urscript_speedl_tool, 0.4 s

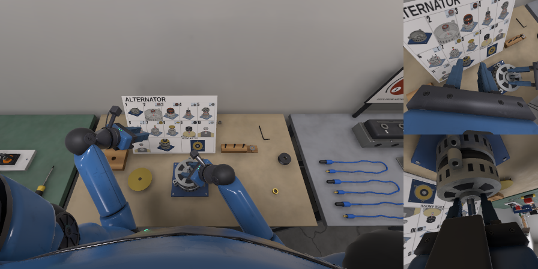R -56 731 285, -56 74 37, -55 0 -83, 42. L -230 583 375, 42 71 57, 81 0 -59, 34. Base. Camera 848, 0 84 54, 100 0 0

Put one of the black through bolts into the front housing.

speedl(in_tool([0.000, 0.000, 0.000, 0.00, 0.00, 0.00]), a=5) # right
rq_move(107) # right
speedl(in_tool([0.000, 0.000, 0.000, 0.00, 0.00, 0.00]), a=5) # left
rq_move(164) # left
set_base([0.000, 0.000, 0.000])
